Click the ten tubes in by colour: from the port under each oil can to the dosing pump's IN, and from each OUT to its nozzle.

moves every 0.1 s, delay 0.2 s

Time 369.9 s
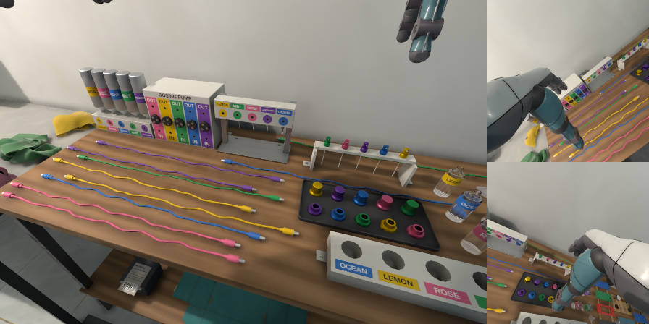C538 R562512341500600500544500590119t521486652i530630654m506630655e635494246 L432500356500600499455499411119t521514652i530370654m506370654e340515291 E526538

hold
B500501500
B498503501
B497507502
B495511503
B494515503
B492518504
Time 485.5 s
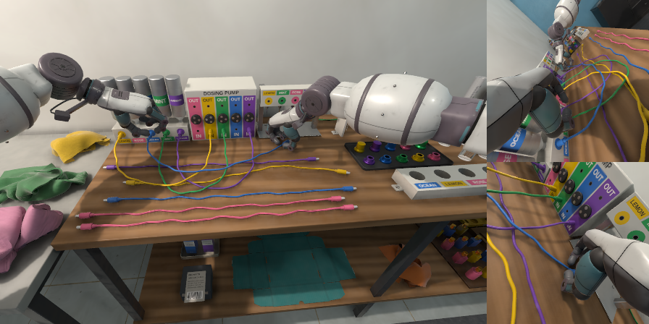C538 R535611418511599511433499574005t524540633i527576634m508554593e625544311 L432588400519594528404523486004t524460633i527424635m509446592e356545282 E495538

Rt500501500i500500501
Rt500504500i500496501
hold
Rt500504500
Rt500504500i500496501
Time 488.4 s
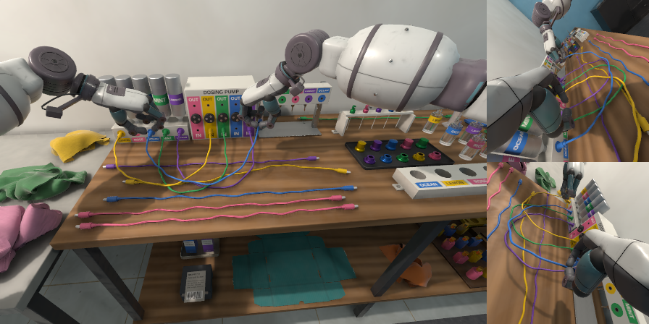C538 R510584402506598519405500531000t525547634i528567635m509554588e619535315 L432585396519594527404523486004t524460633i527424635m509446592e354543279 E495538

R475516505503484505500e484522509 L499504504
R478515507503485507500e486523507 L499504504
R485516510503488509500 L499504504
R492515513502492512500 L500503504
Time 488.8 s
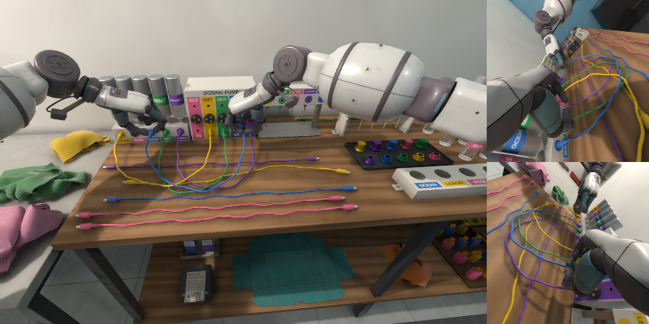C538 R499590405494597524401492507000t525547634i528567635m508554589e612543319 L432586398519594527404523486004t524460633i527424635m509446592e355544280 E495538

R499513513501496511500 L500502503
R501510510501498508500 L501502502
R500504505500499505500
hold
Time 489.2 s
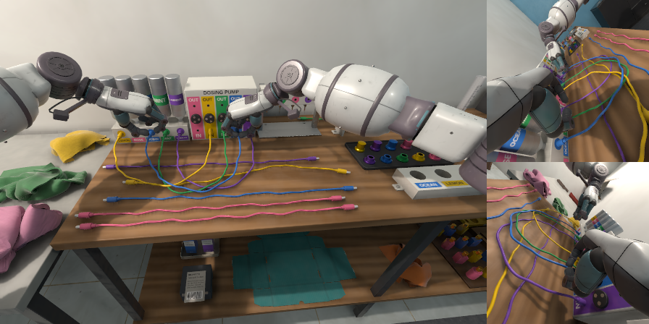C538 R496595410478594525402478499000t525547634i528567635m508554589e610554318 L432587400519594527404523486004t524460633i527424635m509446592e356545281 E495538

Rm500500499
hold
hold
R499503503500501495500
R498506506500502491500
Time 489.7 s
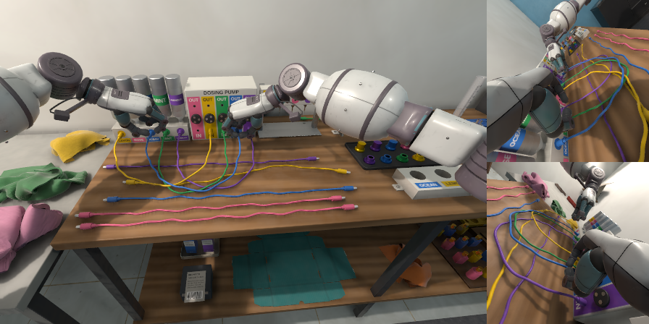C538 R496596410476594524403476499000t525547634i528567635m509554588e610555318 L432588400519594527404523486004t524460633i527424635m509446592e356545281 E495538

R497506507499503489500
R498507507498504489500
R497508509499503490500
R498509510499502491500e482488509
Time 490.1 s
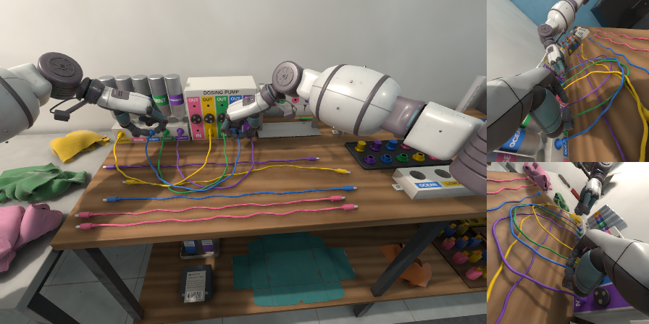C538 R496598412489597524401488502000t525547634i528567635m509554588e605550322 L432588400519594527404523486004t524460633i527424635m509446592e356545281 E495538

R498506509e486491507
R499503508500501498500e492496503
R500501506 L500500500
R499500505
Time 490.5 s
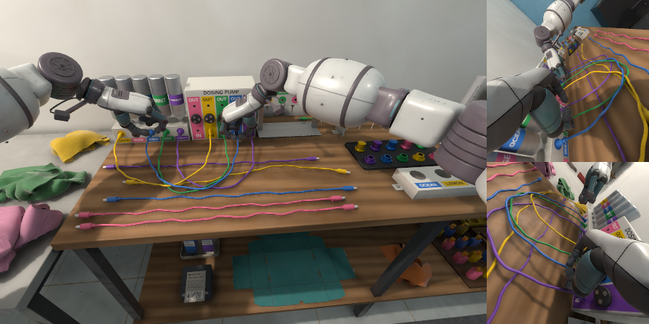C538 R495601416499597522400498505000t525547634i528567635m509554588e599547325 L432588400519594527404523486004t524460633i527424635m509446592e356545281 E495538

R500500505
R500500505
R500499504
R499499502
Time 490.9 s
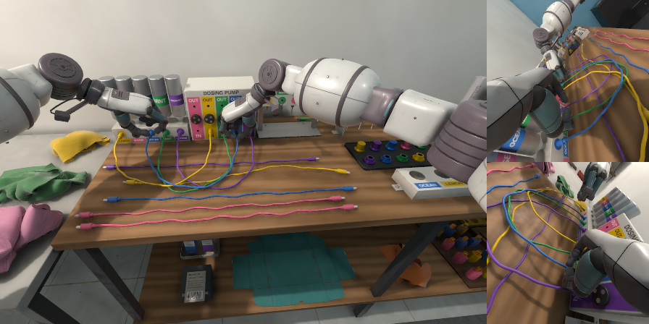C538 R495602418499597522400498505000t525547634i528567635m509554588e597547325 L432588400519594527404523486004t524460633i527424635m509446592e356545281 E495538

hold
hold
hold
R500500503501499500500
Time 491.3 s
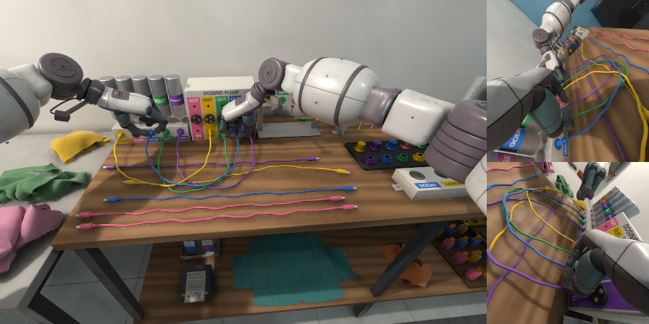C538 R495601419499597523400498505000t525547634i528567635m509554588e596547326 L432588400519594528404523486004t524460633i527424635m509446592e356545281 E495538

R500500505501499499500
R500500506501499499500
R500500507502498499500
R500501509502498499500
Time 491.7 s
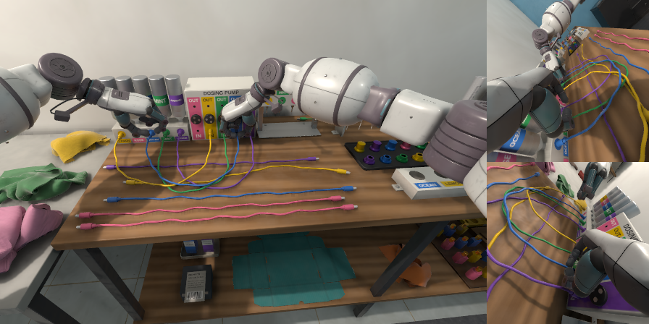C538 R495601420500597524400499504000t525547634i528567635m509554588e595548326 L432588400519594528404523486004t524460633i527424635m509446592e356545282 E495538

R499501509502498499500
R500500510502498499500
R501501510502498499500t498506498i500496498
R502501510502498499500
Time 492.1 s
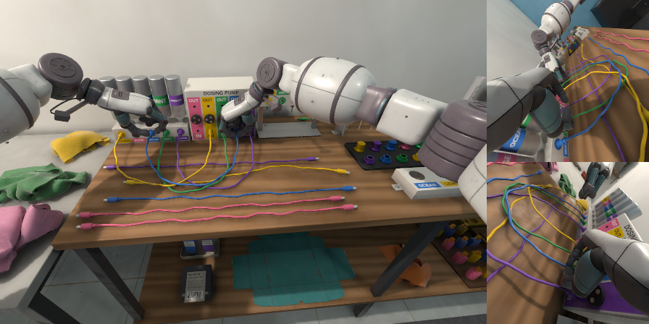C538 R494601422500596526400500500000t526547634i528568636m509554588e593548327 L432588400519594528404523486004t524460633i527424635m509446592e356545282 E495538

R502500511502499499500t498507497i500494496m500500499
Ri501493496
Rt498508496m500500498
Ri501492496
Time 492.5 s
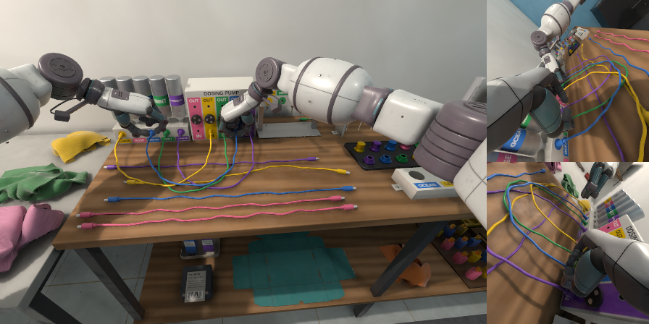C538 R494602423501596529400502498000t527547634i528568636m509554587e593548328 L432588400519594528404523486004t524460633i527424635m509446592e356545282 E495538

hold
R503501509500501500500t499509496i501491496m500500499
R503500510t499510495i502490495m500500498
R504499511
R503498511
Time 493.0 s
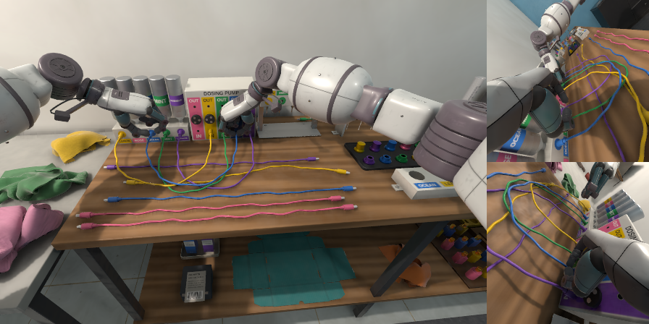C538 R494602424501596529400502497000t526547633i527569636m508554586e592548328 L432588400519594528404523486004t524460633i527424635m509446592e356545282 E495538

R502498510t499511495i502489494m501500499
R502499510t499512494i502488494m501500499
R502500509
R501500504t498508496i500492495m501500501
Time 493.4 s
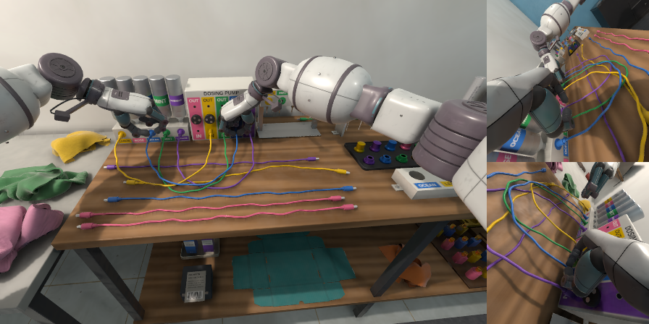C538 R494601424501596529400502497000t527547633i529568636m508555584e592548328 L432588400519594528404523486004t524460633i527424635m509446592e356545282 E495538

R501500500t497500499i498500498m501500503
R500499498t497495499i498506499m500499508
R500499498t497494500i498507500m500500508
R500499496t498494500i498507500m500500507
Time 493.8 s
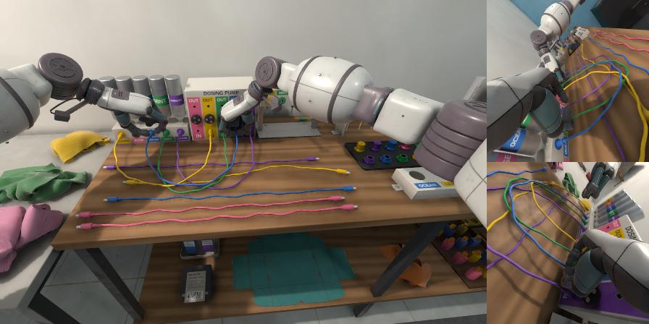C538 R495601423501595530400502497000t526547633i528569636m509555586e593548327 L432588400519594527404523486004t524460633i527424635m509446592e356545281 E495538

R500499494t499498500i499503500m500501504e506496498
R501499491
R501496490m500500499
R501490489
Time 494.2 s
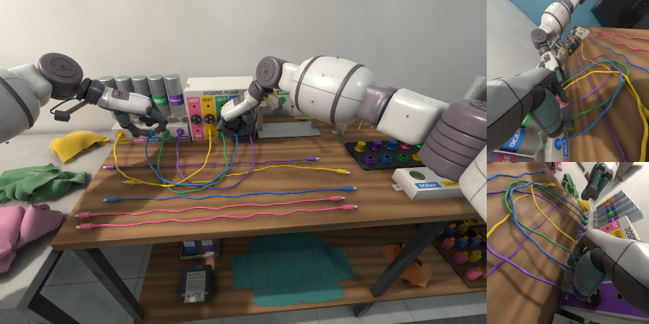C538 R495601421501596529400502498003t524541633i527576635m508554594e596546326 L432588400519594527404523486004t524460633i527424635m509446592e356545281 E495538

R501483487t501499500i500501500
R502476483
R502472481e514485495
R505479484499502500500e516486493 L498499496499498500500
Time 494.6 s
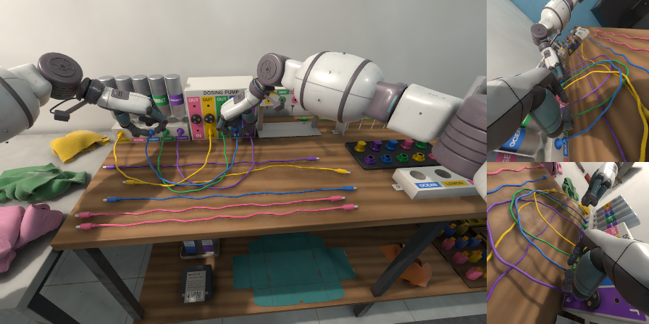C538 R495595416501596529400502498004t524541633i527576635m508554593e601544324 L432588400519594527404523486004t524460633i527424635m509446592e356545281 E495538

R511491487499506501500e519492492 L496498491498494499500
R519498485498510502500e527495487 L493497484497490499500
R526495480497514503500 L491495478497486500500
R530493475497516503500 L490493473497484500500
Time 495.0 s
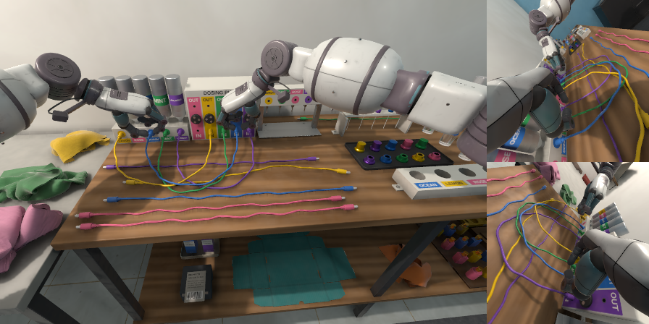C538 R499588409502596529400501504004t525541633i527576635m508554593e609539320 L431587397518595526405523480004t524460633i527424635m509446592e353543277 E495538

R531494473497517503500 L489495471496483499500
R532494474497517503500 L488495472496482498500e480485466
R532494476497517502500e534490475 L488495473496482499500
R532494475497518502500e532490474 L489495472495483499500
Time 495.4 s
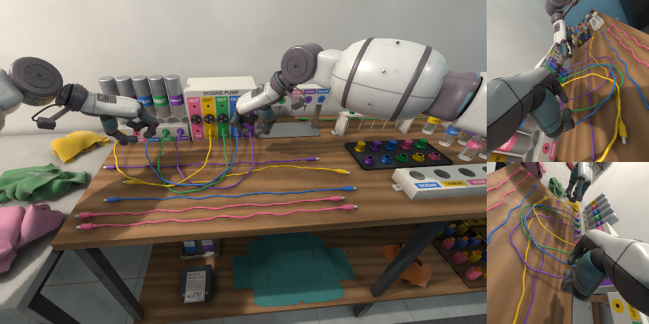C538 R511586399504597524404497528004t525541633i527576635m508554593e626537310 L426586386512596525413522457004t524460633i527424635m509446592e343538263 E495538

R532493474497518503500e532493472 L489495472495483499500
R532495474497517503500e531496471 L488497472495483499500
R533497474497517503500e528496471 L488497472495482499500
R533499474497518502500 L488499472495482499500
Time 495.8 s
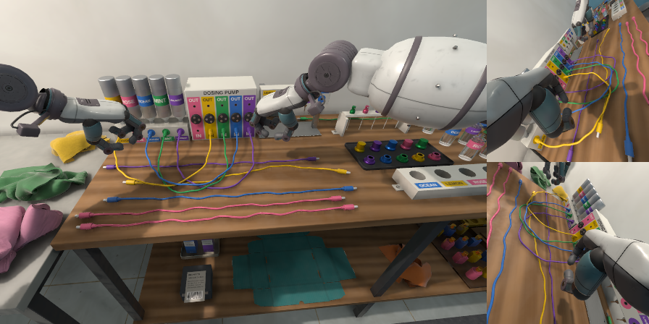C538 R525583387506598519415495552004t525541633i527576635m508554593e640533298 L421583374507597521427520434004t524460633i527424635m509446592e337533249 E495538

R533502473496518502500 L488501471496482500500
R533504472496517502500 L488503470495483500500
R534504472497517503500 L488504471495483499500
R534504472497518503500 L488504471495482499500
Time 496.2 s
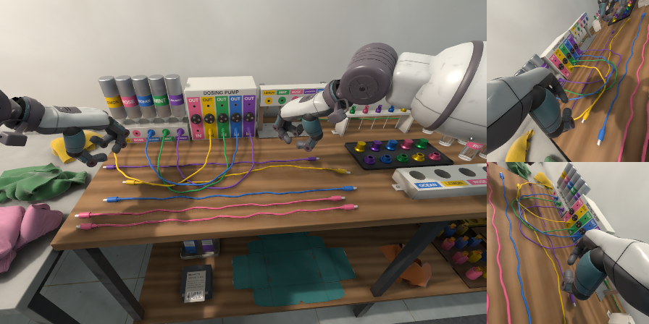C538 R539583376506599513431494572004t525541633i527576635m508554593e651534284 L415584362503599516447515417004t524460633i527424635m509446592e333533237 E495538

R534504472497518502500 L488504470496482500500
R534504472497517502500 L488504470496483500500
R534505472497517502500e520499463 L488505471495483499500
R533506473497517502500 L488506471495482499500e497501480
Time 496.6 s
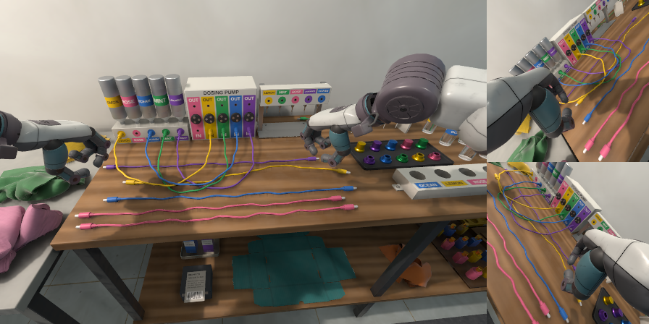C538 R554585363504600508452495588004t525541633i527576635m508554593e661535269 L410585348501599511471510405004t524460633i527424635m509446592e331534226 E495538

R532508474497517502500 L488508472495482500500
R529512477497517502500 L489511476495483500500
R524517480496516502500 L492517479495485500500
R516515487497512501500 L494516486496489500500
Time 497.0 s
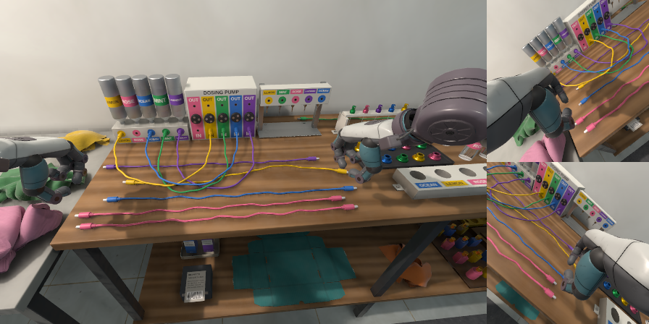C538 R568588352502600504476497597004t525541633i527576635m508554593e668536254 L405588336500600504496504400004t524460633i527424635m509446592e330535218 E495538

R511511492498508500500 L496512492497493500500
R504506496 L498506496498496500500
R501502499
R500500500500500500500
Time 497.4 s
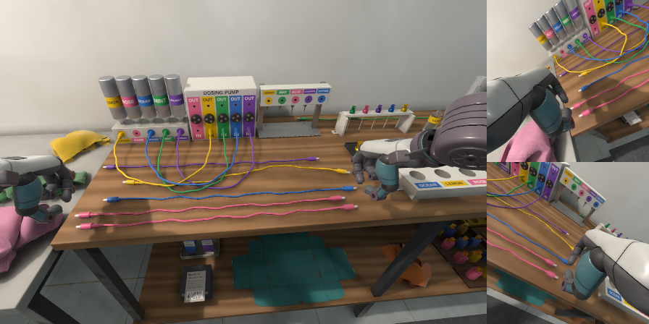C538 R574593346500600500492500600004t525541633i527576635m508554593e669537249 L402594330500600500511500401004t524460633i527424635m509446592e329536216 E495538

hold
hold
R494506499503500498500 L507507501501501503500
R486513498506499495500 L515514502502502506500
R479520498509499492500 L523521502503503508500
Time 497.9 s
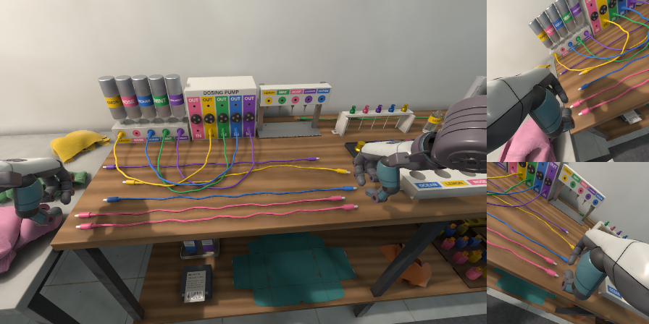C538 R574594346500600501492499600004t525541633i527576635m508554593e669537249 L402594330500600499512499401004t524460633i527424635m509446592e330536217 E495538

R476523498511499492500 L525524503503504509500
R479523497510499493500 L523524502502503508500e505501532
R484521498507499495500 L517522501502502506500
R491518499504500497500 L510518500
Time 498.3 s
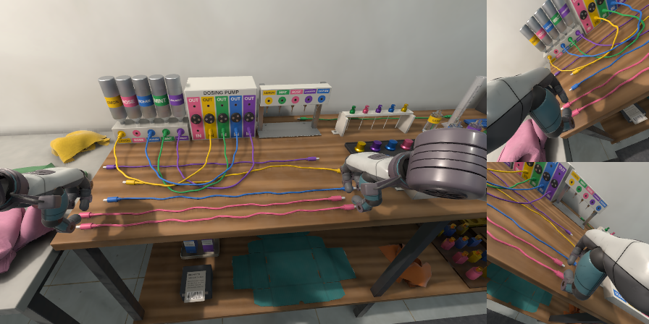C538 R566602346510598514490487599004t525541633i527576635m508554593e666541259 L411603331488599503507504400004t524460633i527424635m509446592e331537229 E495538

R497515499 L503516499500501501500
R500510499 L499511500
R500508499 L499507500
L500504501
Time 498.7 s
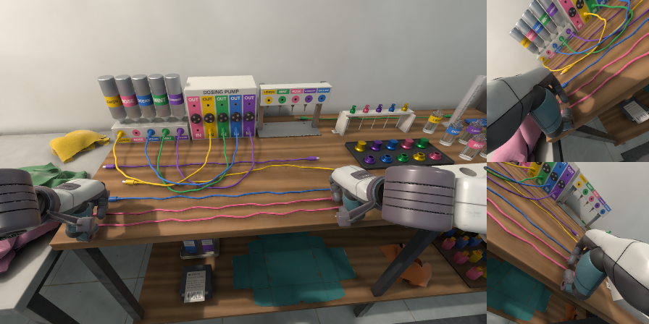C538 R563608345514597519490482598004t525541633i527576634m508554593e664543262 L414610331484599505505506400004t524460633i527424635m509446592e332538233 E495538

Rt499500501i499501502
L500503501500500500500
Rt500503501i500499502 Lt500497501i500503501
Rt500505500i500497501 Lt500495501i500504501
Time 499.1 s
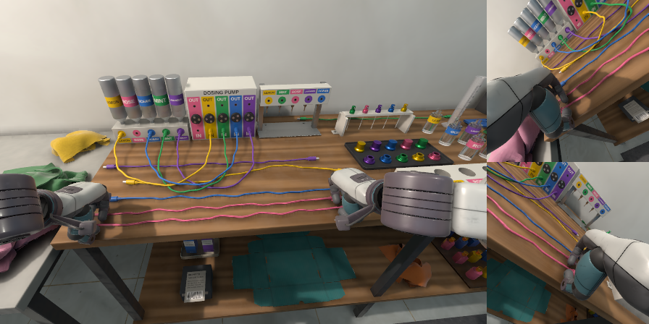C538 R562609345514597521490481598004t524540633i527575634m509554593e664544263 L414611332484599505505506400004t524459633i527424635m509446592e332539234 E495538

Rt500505500i500497501
Rt500504500i500497501 Lt500496500i500505500
Rt500503500i500497501 Lt501497500i501505500
Rt500504500i500497501 Lt500497500
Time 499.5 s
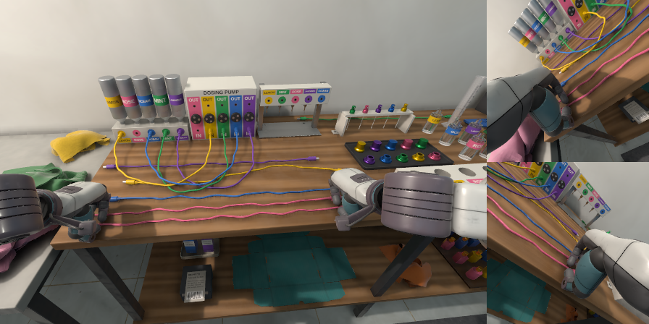C538 R562609345514597521490481598000t524545633i527572634m509554593e664544263 L414611332484599506505506400000t524455633i527427635m509446592e332539234 E495538

Rt500504500i500496501 L500503500t500497500i500504501
Rt500504500i500496501 Lt500497500i500504501
Rt500500499i501495500 Lt500496500
Rt500499499i501495499 Lt501495500i501505500
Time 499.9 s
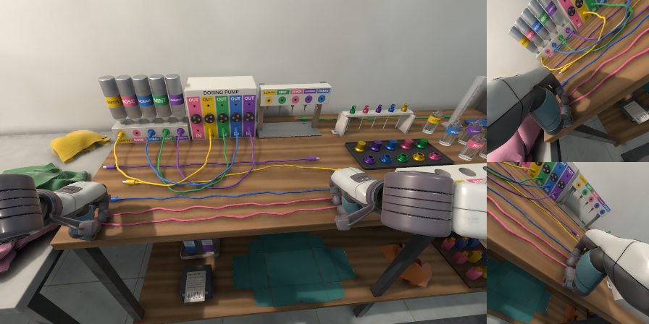C538 R562609346514597521490480598000t524549634i527569636m509554593e664544263 L414611332484599506505507400000t524453634i527431635m509446592e332538234 E495538

Ri501495499 Lt500499499i500501500
Ri501495499 Lt502490494i502510495m500500499
Lt503480487i504520487m500500496
Ri501496499 Lt504475484i505524484
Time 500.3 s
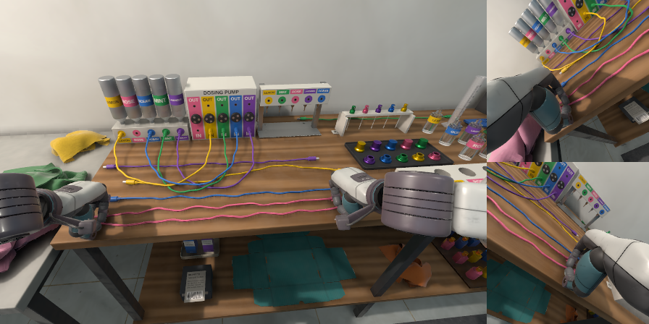C538 R562609346514597521490480598000t524547634i528566635m509554593e664544263 L414610332484599506505507400000t524452634i527431636m509446592e332539234 E495538

Rt501506497i501496498 Lt503479487i504519488m500500496
Rt502516491i503487491m500500497 Lt502482489i503516490m500500496
Rt504525485i505479485m500499496 Lt502485491i503514492m500500496
Rt504527483i505477483 Lt501487493i502512494m500500496
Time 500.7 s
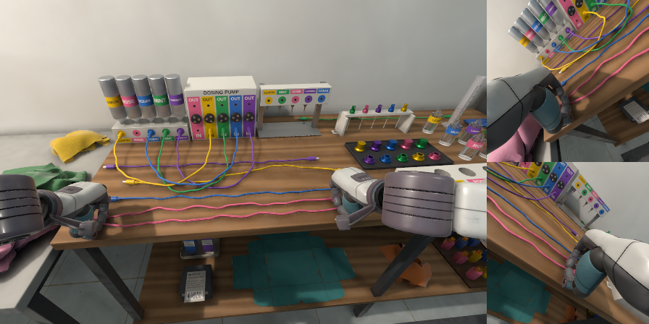C538 R563609346514597521490480598000t525546634i528565635m509554593e664544262 L414611332484599506505507400000t525449633i528434634m509446588e332539234 E495538

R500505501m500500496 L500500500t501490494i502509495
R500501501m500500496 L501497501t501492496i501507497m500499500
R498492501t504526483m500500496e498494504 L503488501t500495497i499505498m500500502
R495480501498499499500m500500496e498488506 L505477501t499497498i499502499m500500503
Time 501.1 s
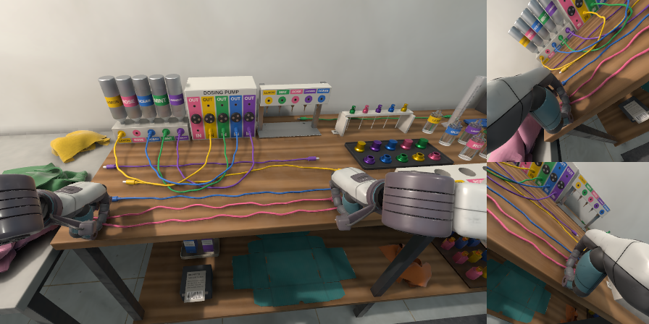C538 R563609345514597521490480598000t525548633i528565635m509553589e664544262 L414611331484599505505506400000t525449633i529434635m509446584e332539234 E495538

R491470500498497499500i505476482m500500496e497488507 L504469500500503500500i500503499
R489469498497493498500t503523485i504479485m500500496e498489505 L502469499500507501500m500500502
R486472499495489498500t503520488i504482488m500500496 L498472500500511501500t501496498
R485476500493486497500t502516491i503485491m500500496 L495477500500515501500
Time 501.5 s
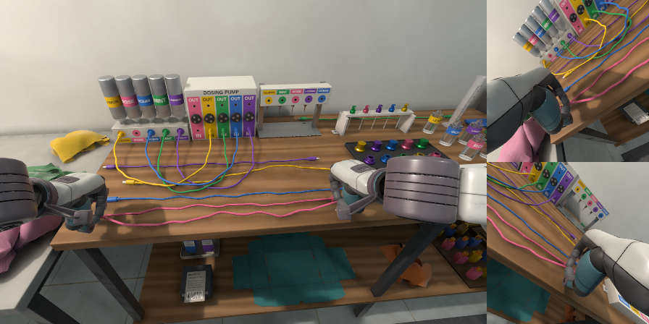C538 R560600345514597519486483598000t525548634i528565635m509554583e663539264 L416601332484599506502506400000t524451634i527433636m509446586e332535232 E495538

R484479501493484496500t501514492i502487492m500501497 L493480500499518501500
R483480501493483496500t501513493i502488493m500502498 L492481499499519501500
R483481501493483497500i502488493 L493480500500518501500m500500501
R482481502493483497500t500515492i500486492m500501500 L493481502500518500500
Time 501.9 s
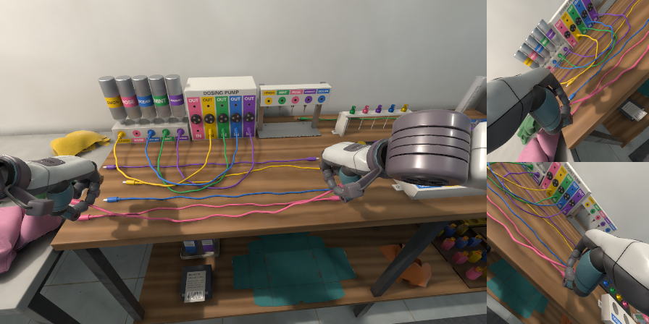C538 R554590345516598513465493594000t525548634i529566636m509554578e661535269 L414591332484598509479505402000t524451634i527433636m509446587e330534223 E495538

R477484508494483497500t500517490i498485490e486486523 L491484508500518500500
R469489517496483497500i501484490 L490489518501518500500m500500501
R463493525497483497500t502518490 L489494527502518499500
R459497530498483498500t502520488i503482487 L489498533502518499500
